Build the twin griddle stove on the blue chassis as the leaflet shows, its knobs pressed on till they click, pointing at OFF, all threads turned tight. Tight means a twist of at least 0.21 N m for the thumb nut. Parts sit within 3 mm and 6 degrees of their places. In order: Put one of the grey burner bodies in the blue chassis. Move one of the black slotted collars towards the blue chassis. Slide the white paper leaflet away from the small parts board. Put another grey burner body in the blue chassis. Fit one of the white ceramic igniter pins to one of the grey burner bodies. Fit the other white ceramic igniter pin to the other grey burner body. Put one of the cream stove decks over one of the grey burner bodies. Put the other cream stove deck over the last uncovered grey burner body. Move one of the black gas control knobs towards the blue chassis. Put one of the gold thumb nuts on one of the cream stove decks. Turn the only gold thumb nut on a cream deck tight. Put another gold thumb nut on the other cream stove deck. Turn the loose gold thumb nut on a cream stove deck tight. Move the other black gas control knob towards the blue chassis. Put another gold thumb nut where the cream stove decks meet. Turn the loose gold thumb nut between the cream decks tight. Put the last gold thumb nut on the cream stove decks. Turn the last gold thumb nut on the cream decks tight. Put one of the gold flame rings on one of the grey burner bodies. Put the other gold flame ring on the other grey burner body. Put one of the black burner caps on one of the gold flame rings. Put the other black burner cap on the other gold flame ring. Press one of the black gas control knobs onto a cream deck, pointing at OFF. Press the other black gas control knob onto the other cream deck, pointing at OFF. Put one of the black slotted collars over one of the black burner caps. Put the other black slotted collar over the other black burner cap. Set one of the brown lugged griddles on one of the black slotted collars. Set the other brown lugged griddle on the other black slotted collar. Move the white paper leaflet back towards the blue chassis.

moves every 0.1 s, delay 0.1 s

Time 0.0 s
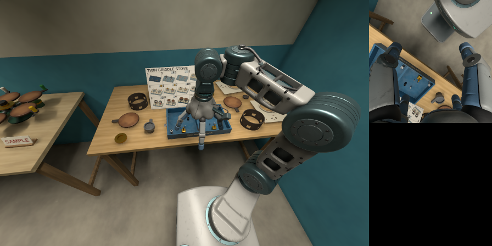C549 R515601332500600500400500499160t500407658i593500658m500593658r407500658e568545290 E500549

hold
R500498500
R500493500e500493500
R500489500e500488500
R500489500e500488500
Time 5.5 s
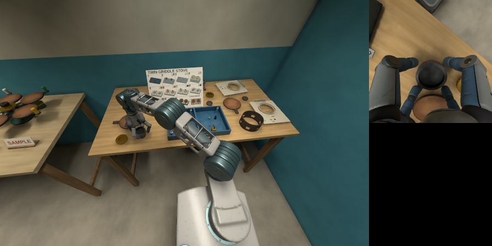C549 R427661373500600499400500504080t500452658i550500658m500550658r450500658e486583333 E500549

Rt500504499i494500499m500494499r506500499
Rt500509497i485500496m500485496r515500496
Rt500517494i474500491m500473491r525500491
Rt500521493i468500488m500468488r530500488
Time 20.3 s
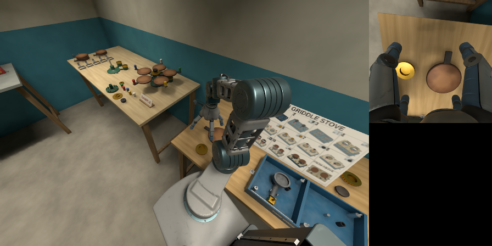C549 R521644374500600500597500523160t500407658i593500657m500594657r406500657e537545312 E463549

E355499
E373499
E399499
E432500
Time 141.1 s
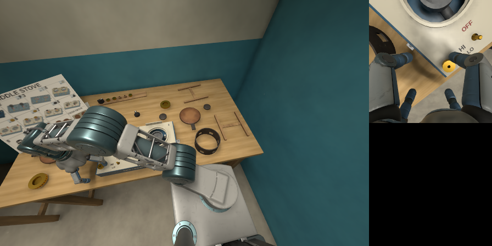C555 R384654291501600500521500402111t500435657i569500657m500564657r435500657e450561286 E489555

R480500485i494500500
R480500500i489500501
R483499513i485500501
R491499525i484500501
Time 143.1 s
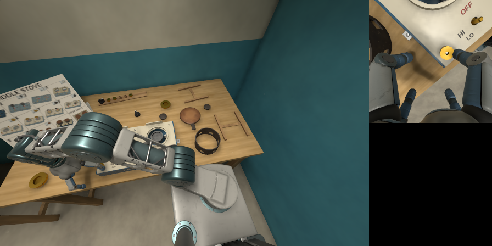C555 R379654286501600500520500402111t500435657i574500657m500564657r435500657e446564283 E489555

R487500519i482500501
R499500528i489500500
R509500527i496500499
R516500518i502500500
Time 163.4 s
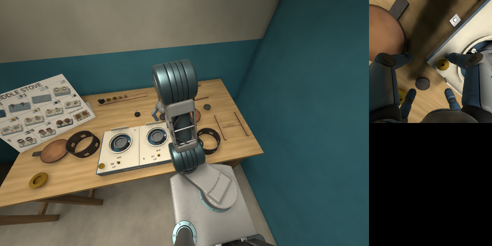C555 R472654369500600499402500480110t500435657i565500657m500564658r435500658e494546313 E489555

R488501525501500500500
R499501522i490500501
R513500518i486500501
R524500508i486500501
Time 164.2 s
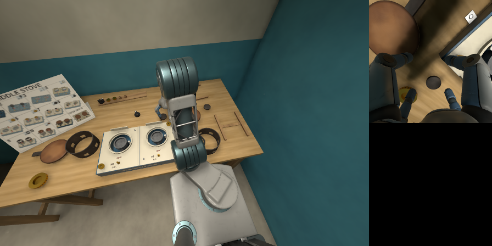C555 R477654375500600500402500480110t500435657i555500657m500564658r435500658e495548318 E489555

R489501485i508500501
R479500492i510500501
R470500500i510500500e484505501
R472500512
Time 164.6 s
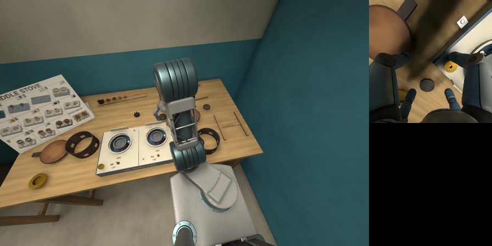C555 R471654371501600499402500479110t500435657i573500657m500564658r435500658e492548316 E489555

R484500520i493500500
R500500522i490500500
R513500518i487500500
R524500510i486500500
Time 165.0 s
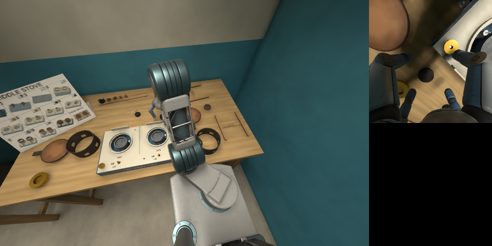C555 R468654378500600500402500481110t500435657i567500657m500564658r435500658e491550321 E489555

R532501499i492500500
R525500488
R512500481i503500501
R499501481i505500501
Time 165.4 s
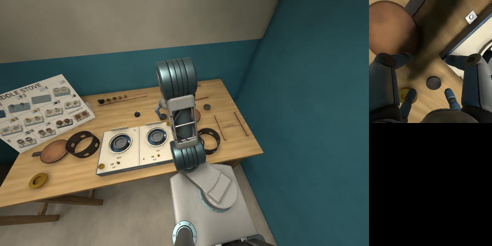C555 R477654376500600500402500481110t500435657i557500657m500564658r435500658e494549320 E489555

R489501485i507500501
R484500491i509500500
R485499495i506500500
hold
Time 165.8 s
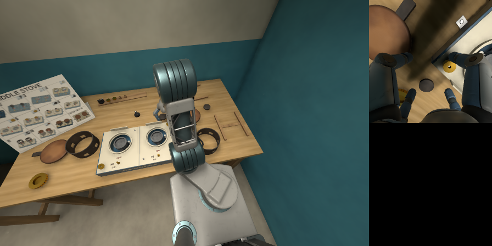C555 R474654370500600500402500479110t500435657i568500658m500564658r435500658e494547315 E489555

Ri498500500
R501501502i497500500
Ri496500500
R498500502i494500500
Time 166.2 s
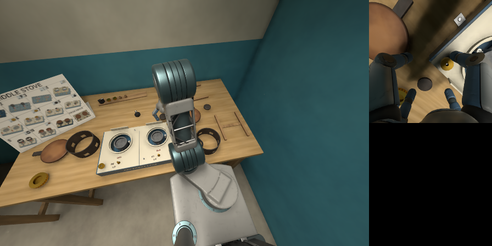C555 R474655370500600500402500480110t500435657i569500657m500564658r435500658e493547315 E489555

R490500506i493500500
R482500511i492500500
R483500518i489500500
R491500522i485500501
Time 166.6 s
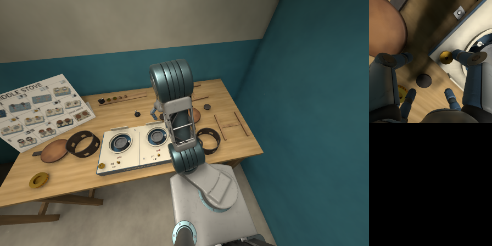C555 R468655373501600499402500480110t500435657i574500656m500564658r435500658e491549319 E489555

R506500520i483500501
R519500513i484500501
R526500502i491500500
R524500492i498500500
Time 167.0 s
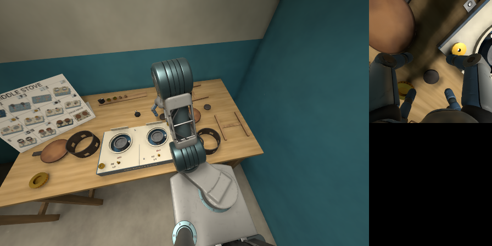C555 R472655379500600500402500481110t500435657i558500657m500564658r435500658e491550322 E489555

R515500484i505500500
R507500481i508500500
R495500483i510500500
R484501488i512500500
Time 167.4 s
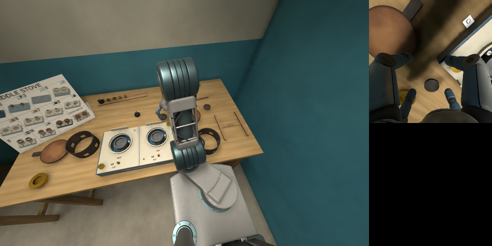C555 R477655372500600500402500480110t500435657i559500657m500564658r435500658e495547316 E489555

R475500497i510500500
R471500507i503500500
R479500517i497500500
R492500522i492500501
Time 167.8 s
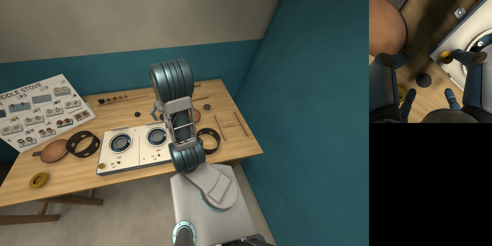C555 R469655373501600500402501479110t500435657i575500657m500564658r435500658e492548317 E489555

R506500520i488500501
R518500514i484500502
R529499505i483500501
R536500495i489500500
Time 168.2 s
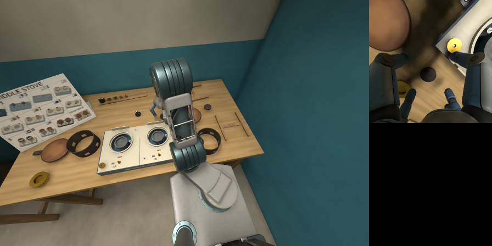C555 R473654378500600500401500483110t500435657i558500657m500564658r435500658e494550322 E489555

R523501485e506494485
R506500481i504500500e500495482
R491500482i506500500
R483500489i507500500
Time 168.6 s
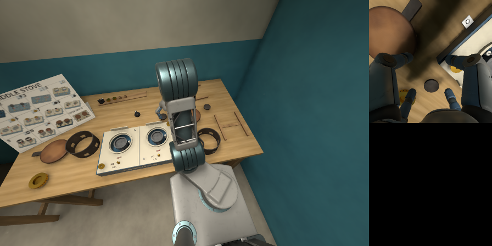C555 R477655372500600500402500480110t500435657i558500657m500564658r435500658e494547316 E489555

R474500498i508500500
R471500508i502500500
R480500517i495500501
R492499522i491500501
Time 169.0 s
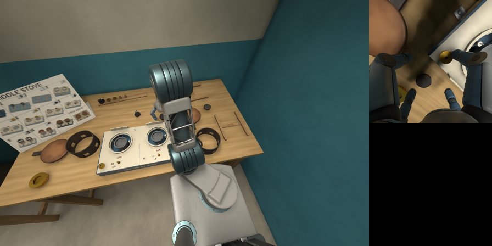C555 R468655373501600499402501479110t500435657i575500656m500564658r435500658e490549318 E489555

R506500521i487500501
R518500516i484500501
R529500505i486500501
R532500494i494500501
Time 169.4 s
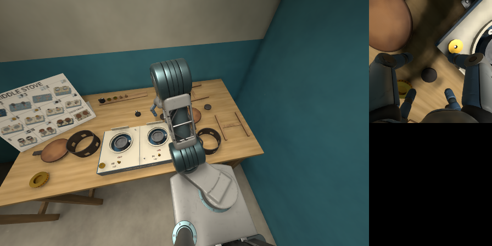C555 R471654379500600500402500482110t500435657i560500657m500564658r435500658e491550321 E489555

R519500484
R508499481i504500500
R508494484i507500500
R511488490i509500499
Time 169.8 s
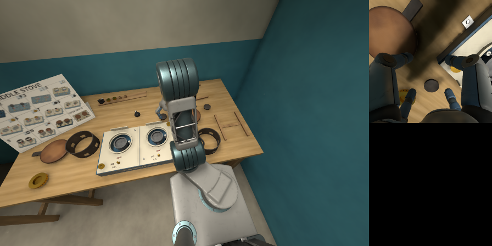C555 R479654372500600500402500480110t500435657i559500658m500564658r435500658e496547315 E489555

R508489496
R504495499i503500500
hold
hold
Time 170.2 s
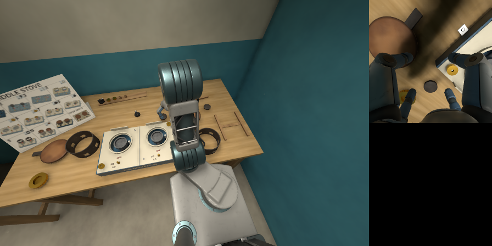C555 R481651371500600500402500480110t500435657i565500658m500564658r435500658e497546313 E489555

R496494492500502500500t500512500i488500500m500488500r512500500
R492488482500503500500
R488492473500505500500t500512500i489500500m500488500r512500500
R487503471500507499500t500512500i488500500m500488500r512500500
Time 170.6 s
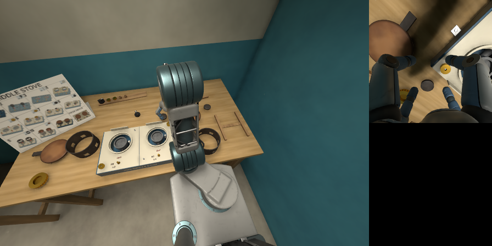C555 R478648364500600500401500484087t500447658i555500658m500553658r446500658e497544306 E489555

R491515480500506499500t500512500i488500500m500488500r512500500
R496521490500504500500t500512500i488500500m500488500r512500500
R499516497t500512500i487500500m500487500r513500500
Rt500512500i487500500m500487500r513500500
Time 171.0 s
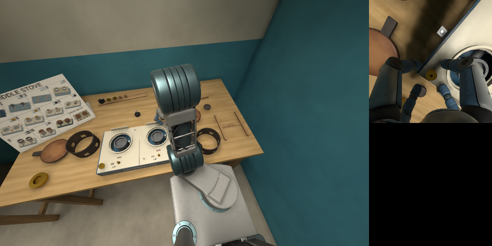C555 R476655358501600500400501491059t500462658i541500658m500540658r460500658e494545305 E489555

R500500499t500512500i487500500m500487500r513500500
Rt500513500i487500500m500487500r513500500
Rt500513500i487500500m500487500r513500500
Rt500506500i487500500m500489500r512500500
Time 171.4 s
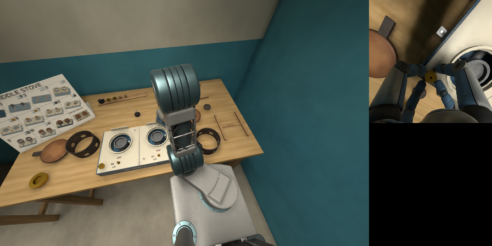C555 R476655358501600500400501491031t500476658i527500658m500526658r473500658e494544305 E489555

Rt500503499i494500499m500494499r506500499
Rt500505497i494500497m500493496r505500497
Rt500513494i484500491m500482490r516500491
Rt500519491i473500485m500472484r526500485
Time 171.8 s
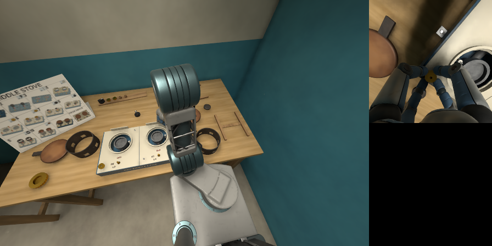C555 R476655358501600500400501491024t500479658i522500658m500522658r479500658e495544305 E489555

Rt500521489i470500482m500469482r529500483
R500500501500512500500m500469481
R500500501500533500500r528500483
R500499501500548500500
